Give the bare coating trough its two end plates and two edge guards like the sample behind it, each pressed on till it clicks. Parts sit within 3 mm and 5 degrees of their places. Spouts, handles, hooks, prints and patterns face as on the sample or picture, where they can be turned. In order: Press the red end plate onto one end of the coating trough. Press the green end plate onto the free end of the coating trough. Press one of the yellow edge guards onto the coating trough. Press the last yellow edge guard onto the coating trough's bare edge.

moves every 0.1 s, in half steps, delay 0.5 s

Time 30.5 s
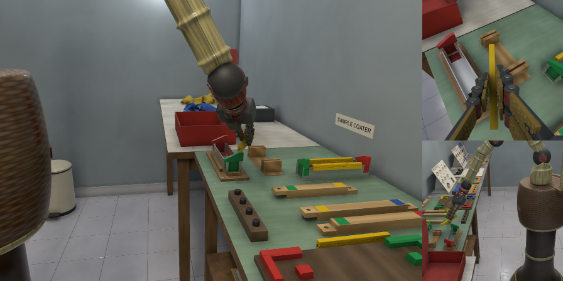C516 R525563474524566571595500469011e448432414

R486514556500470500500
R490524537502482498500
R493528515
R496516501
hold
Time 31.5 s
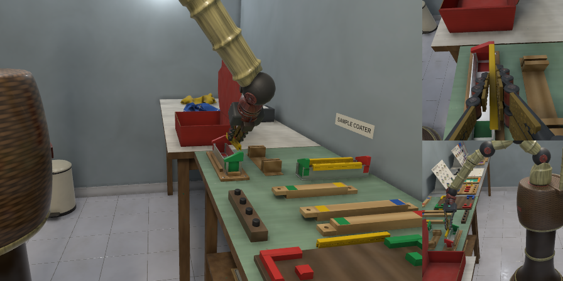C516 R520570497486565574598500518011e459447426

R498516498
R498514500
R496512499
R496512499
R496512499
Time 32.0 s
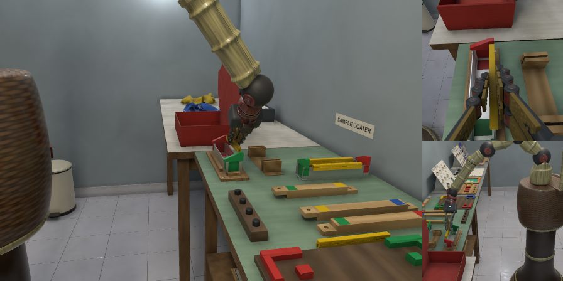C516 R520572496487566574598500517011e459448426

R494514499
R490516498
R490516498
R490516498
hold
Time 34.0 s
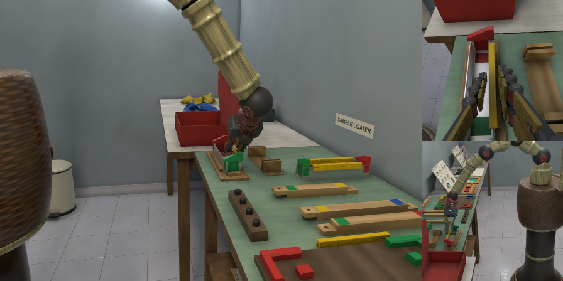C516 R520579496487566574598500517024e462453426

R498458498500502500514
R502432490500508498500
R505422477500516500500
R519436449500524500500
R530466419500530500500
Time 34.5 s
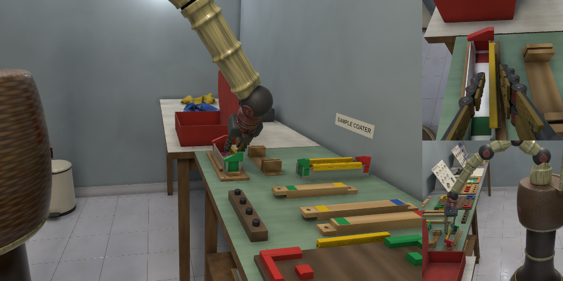C516 R520578496487567573598500517026e462452427

R538490402502532502500
R542498401502536502500
R542500405502538500500
R537498408500538498500
R534498411500536498500
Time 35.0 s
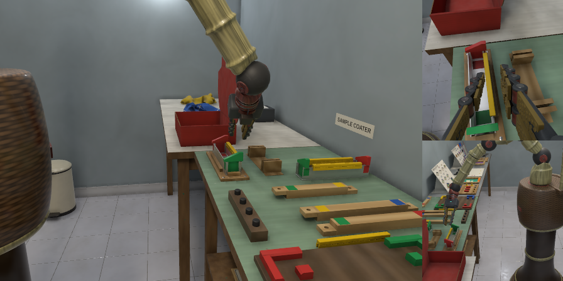C516 R523563488498567574600499503030e457437422

R531498415500538500500
R533498417500538500500
R535496418500538500500
R533498417500538498500
R535498418500538498500
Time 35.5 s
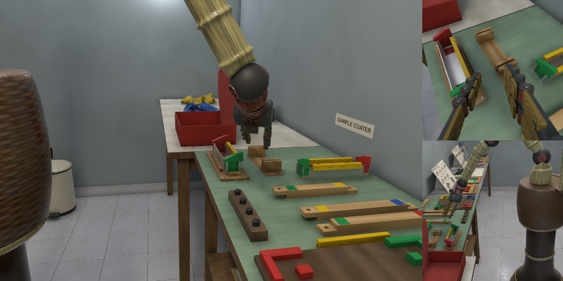C516 R534563462523565572596499470040e455433409

R533502417500538500500
R533500417500538498500
R533504415500538498500
R533508413500538498500
R536512410498538498500
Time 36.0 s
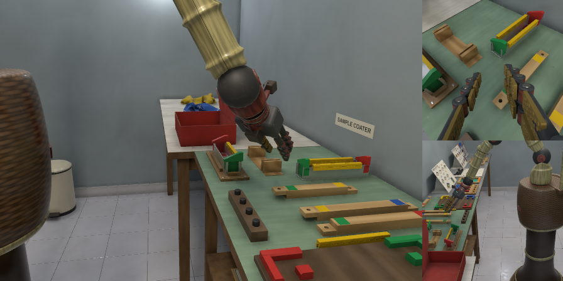C516 R544563440546565561580500440040e452432400

R537516408498538500500
R538520404500538498500
R536524403500536498500
R532526409498532498500
R532520421498528498500
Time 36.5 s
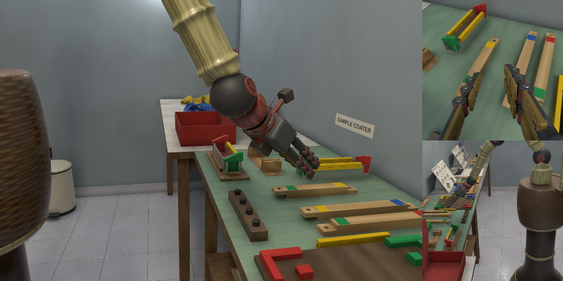C516 R553565417564564543555500417040e449434394

R523516442498520500500
R515508460498512500500
R506502481
hold
hold
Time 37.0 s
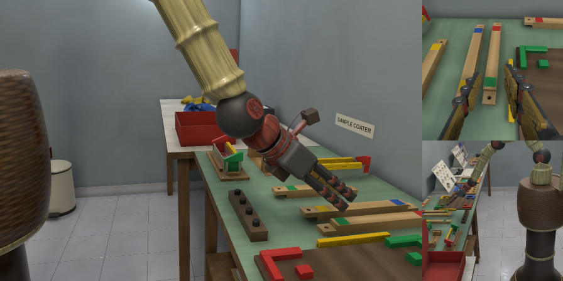C516 R564572392575563521527500404040e450443388

hold
hold
hold
R505508503500502500479
R511522505
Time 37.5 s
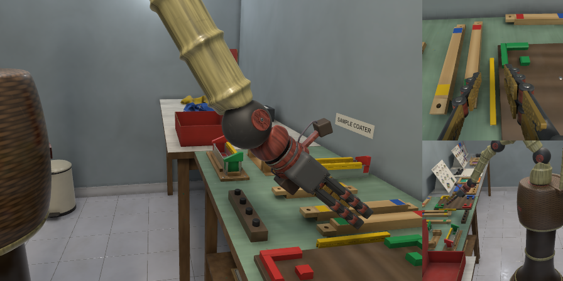C516 R567575385576563515520500402040e451448386

R511536505
R508540502500500498500
R500534500
R496522501
R495506505
R496498509
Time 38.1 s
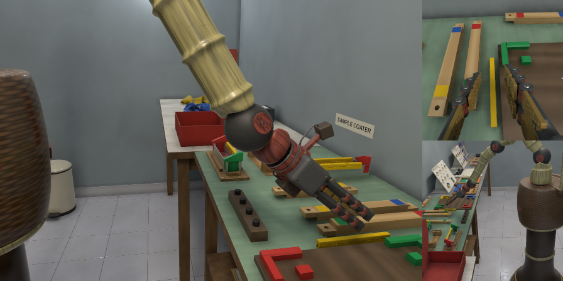C516 R568577385576563515519500402040e452450387

R497496512
R495498511
R494502507
R495508503500500500481
R496510501
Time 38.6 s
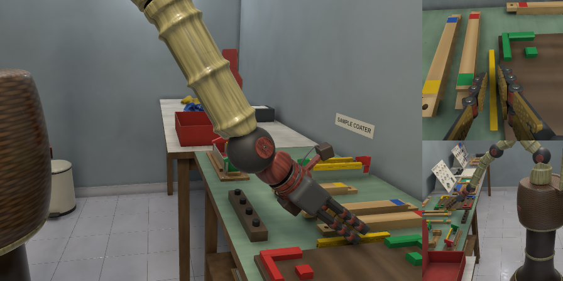C516 R569586386576563515519500402019e453458387

R498508500
R498502500
hold
hold
hold
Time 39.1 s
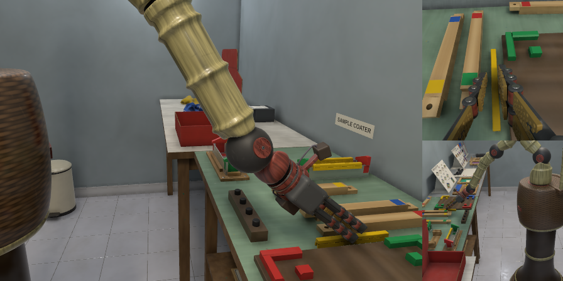C516 R569587388576563515519500402019e453459388

hold
R498478502e493498503
R498458502
R497428503500496500500
R492412508500488500500
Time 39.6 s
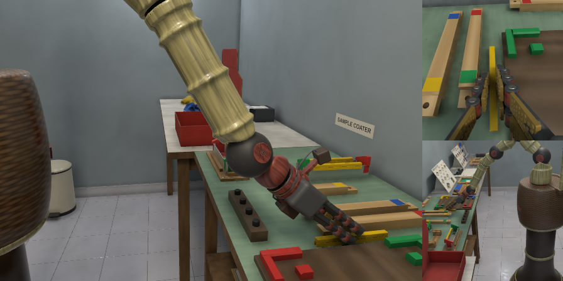C516 R569588388576563515519500402011e453461388

R484404525500480500500
R474414545502472500500
R460440569502468500500
R452466588500464500500
R446488597500462500500
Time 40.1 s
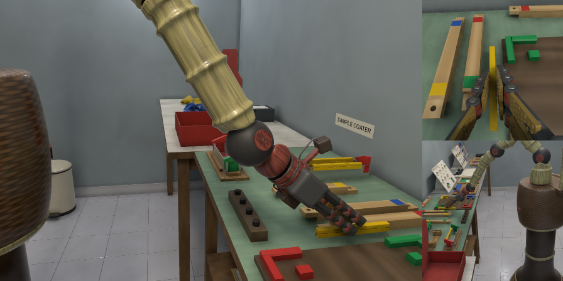C516 R569581388576563515520500402011e451455388

R446494595502462500500
R447498591502460500500
R448496589502460500500
R448498587500460500500
R448498587500460500500
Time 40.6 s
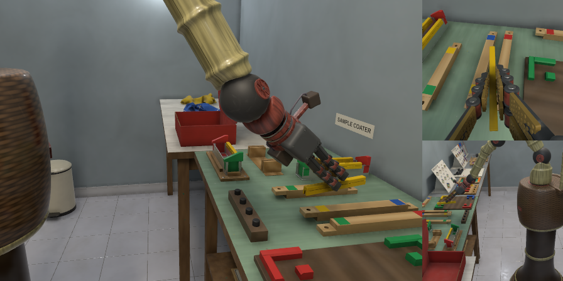C516 R561564401571563533542499409011e449437389

R448496585502462500500
R448498585502462500500
R449496583500460500500
R449496583500460500500
R449498583502462500500
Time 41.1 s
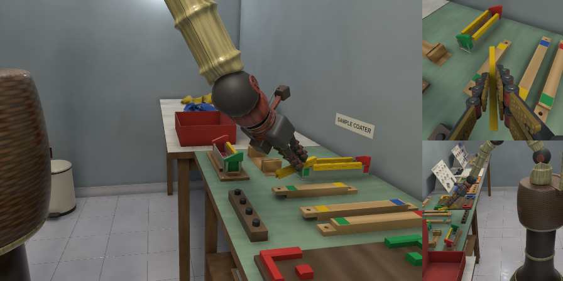C516 R548563425556563554570499429011e450433393

R448498587502462500500
R448496589500462500500
R445496590500460500500
R443496592502462500500
R443496592502464500500
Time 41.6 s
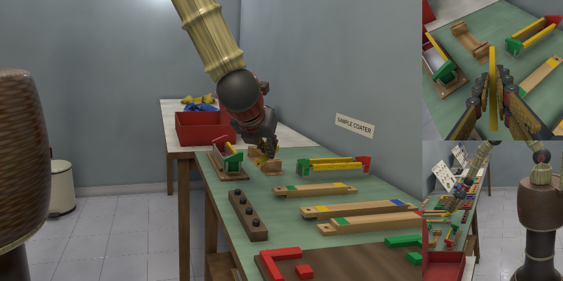C516 R536563446534563570590499457011e453433399

R442496594500466500500
R445496592500468500500
R449506583500474500500
R456516568502480500500
R473524541502490500500
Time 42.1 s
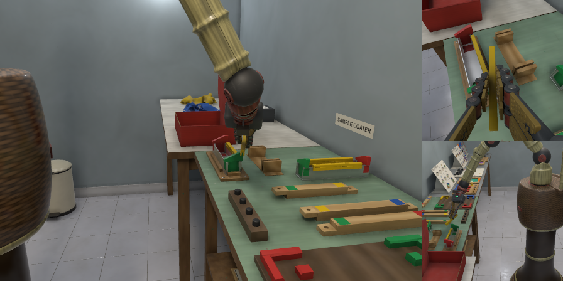C516 R524563467511563577599500487011e456434410

R491526514
R498516500
hold
hold
hold
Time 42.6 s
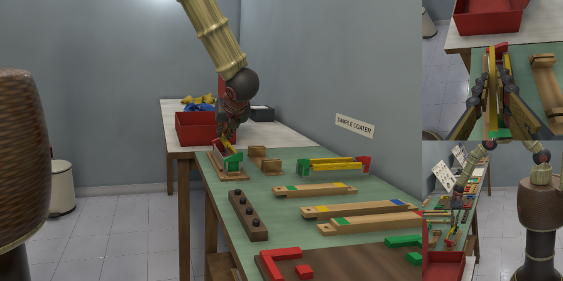C516 R509566492487563576599500516011e456438423

R496508501498498498500
R496518501
R496520501498498500500
R498514500498500500500
R498514500
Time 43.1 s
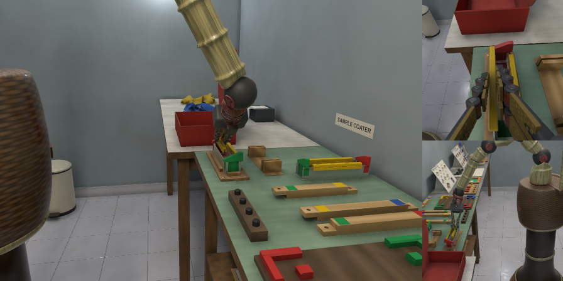C516 R508570494487563577599500517011e457441425

R496514499
R498512498
R500510498
R500512498
R500512498
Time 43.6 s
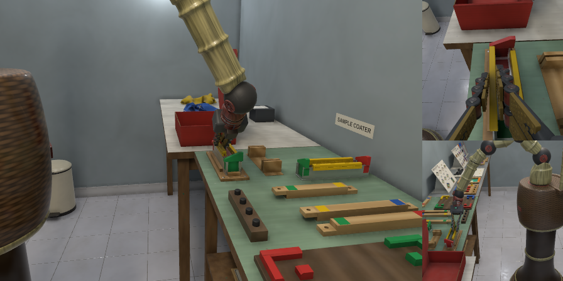C516 R508574494486564576598500519011e458444425

R498512498
hold
R498512498
hold
R500510498498502500515
